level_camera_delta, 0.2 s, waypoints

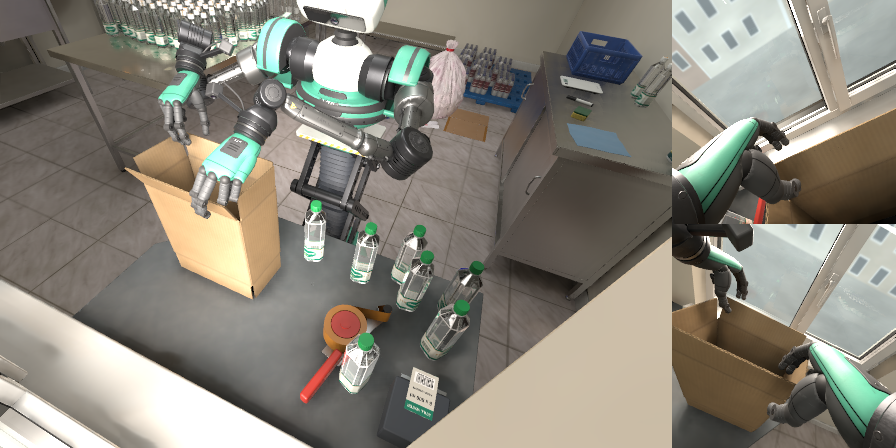R -302 421 681, 17 96 -23, -42 -14 -90, 52, tips 15 13 125, 24 80 126, 7 81 125, -10 40 66, -21 39 60. L -197 423 452, -25 95 -17, 32 25 91, 53, tips 15 -13 124, 24 -80 125, 7 -80 125, -10 -40 66, -22 -39 59. Base. Camera 792, 6 72 70, 100 -8 0

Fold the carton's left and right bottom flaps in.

R499471500499497500500t500501500i499500500m500500500r500500500l500500500 L503466501499502500499t500500500i501500500m500500500r500500500l500500499 B500500500
